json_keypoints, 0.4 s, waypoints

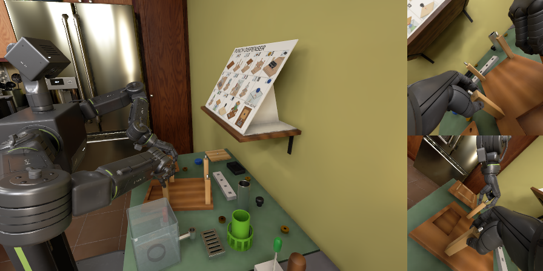R 422 -153 117, 7 16 -98, 24 96 18, 14, tips 12 26 103, 19 53 105, 5 52 105, -9 36 47, -19 35 43. L 462 0 118, 18 -3 -98, -96 20 -18, 14, tips 14 -28 104, 20 -54 106, 4 -54 105, -8 -36 47, -19 -35 43. Base. Camera 389 -807 549, 26 90 -36, 96 -29 -2
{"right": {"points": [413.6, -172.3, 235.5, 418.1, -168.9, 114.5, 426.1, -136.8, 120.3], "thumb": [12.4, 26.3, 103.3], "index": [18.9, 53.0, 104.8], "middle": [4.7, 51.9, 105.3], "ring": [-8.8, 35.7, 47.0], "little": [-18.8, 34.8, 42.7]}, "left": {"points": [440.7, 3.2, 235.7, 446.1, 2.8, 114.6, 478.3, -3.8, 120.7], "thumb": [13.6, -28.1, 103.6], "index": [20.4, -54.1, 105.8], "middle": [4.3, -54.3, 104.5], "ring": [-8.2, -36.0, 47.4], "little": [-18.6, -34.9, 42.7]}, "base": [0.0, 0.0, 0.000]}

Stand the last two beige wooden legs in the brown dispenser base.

{"right": {"points": [416.4, -172.2, 236.5, 419.2, -171.1, 115.0, 428.5, -134.1, 121.7], "thumb": [12.9, 22.9, 103.7], "index": [19.2, 55.2, 105.0], "middle": [4.8, 54.9, 105.7], "ring": [-8.9, 35.9, 46.8], "little": [-18.5, 34.8, 42.6]}, "left": {"points": [444.4, 3.1, 236.9, 446.2, 3.5, 115.3, 483.6, -4.2, 122.0], "thumb": [13.5, -24.1, 104.0], "index": [20.5, -56.3, 105.9], "middle": [4.3, -56.8, 104.8], "ring": [-8.3, -35.2, 48.1], "little": [-18.4, -34.9, 42.6]}}
